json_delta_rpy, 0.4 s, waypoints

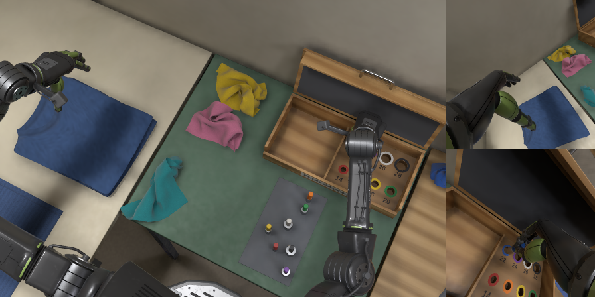R 717 -192 958, 0 -1 -100, 100 1 0, 0, tips 14 41 123, 22 47 123, 2 59 125, -10 43 55, -22 42 50. L 421 450 1225, 0 0 -100, -100 -1 0, 96, tips 15 12 123, 21 -106 124, 4 -106 125, -13 -107 122, -28 -104 102. Base. Camera 84 -174 2371, 29 19 -94, 45 -89 -4

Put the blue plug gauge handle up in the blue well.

{"right": {"position": {"x": 1.9, "y": -0.7, "z": -8.6}, "rotation": {"roll": -1.7, "pitch": -2.3, "yaw": 0.0}, "thumb": {"thumb_x": 3.7, "thumb_y": 21.5, "thumb_z": -10.0}, "index": {"index_x": -0.8, "index_y": -6.8, "index_z": -2.8}, "middle": {"middle_x": 2.6, "middle_y": -17.3, "middle_z": -9.1}, "ring": {"ring_x": -0.1, "ring_y": -0.2, "ring_z": 0.2}, "little": {"little_x": 0.4, "little_y": 0.0, "little_z": -0.1}}, "left": {"position": {"x": -0.3, "y": -0.4, "z": 0.3}, "rotation": {"roll": 0.1, "pitch": -0.1, "yaw": -0.5}}}
